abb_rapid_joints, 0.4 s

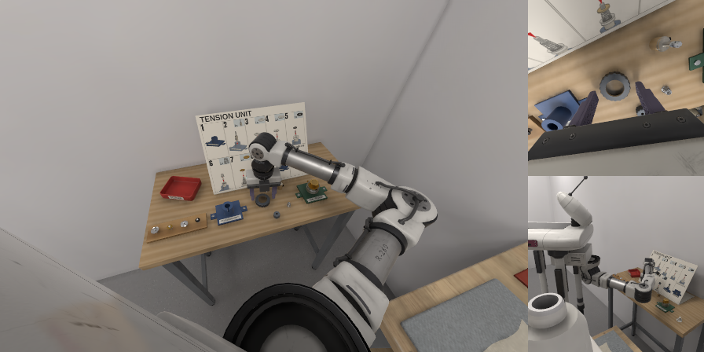R joints 34 87 -85 119 89 -95 -123, 628 180 36, 1 1 -100, 47 -89 0, 67. Torso joints 641. Base. Head 21 45. Camera 246 29 555, 66 25 -71, 36 -93 0
MoveAbsJ [34.4,87.0,-85.4,118.9,89.3,-95.0,-123.4], vmax, fine, tool0;
g_MoveTo 66.9;
Set_torso [641.4];
Set_base [0.0,0.0,0.0];
Set_head [21.1,45.2];

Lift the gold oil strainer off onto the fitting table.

MoveAbsJ [43.3,89.9,-77.6,121.8,89.1,-94.6,-129.7], vmax, fine, tool0;
Set_torso [640.3];
